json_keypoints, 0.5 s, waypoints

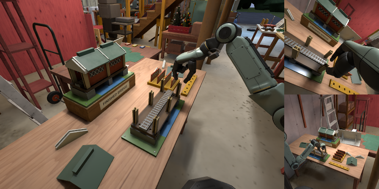R 464 230 180, 5 1 -100, 69 72 4, 16, tips 20 32 148, 21 80 150, 8 53 88, -13 49 79. Base. Camera -82 532 508, 79 -15 -59, -17 -98 2
{"arm": {"points": [458.1, 229.5, 299.8, 451.4, 217.6, 179.3, 475.9, 243.3, 180.6], "thumb": [20.1, 32.0, 148.4], "index": [20.6, 79.9, 150.1], "middle": [8.2, 53.4, 87.9], "ring": [-13.3, 48.7, 79.2]}, "base": [0.0, 0.0, 0.000]}

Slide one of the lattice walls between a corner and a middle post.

{"arm": {"points": [458.3, 229.6, 302.7, 441.3, 206.9, 181.7, 486.1, 254.0, 184.0], "thumb": [19.5, 7.7, 151.0], "index": [23.6, 105.9, 152.7], "middle": [6.6, 66.2, 125.8], "ring": [-13.3, 48.7, 79.4]}, "base": [0.2, 0.0, 0.000]}
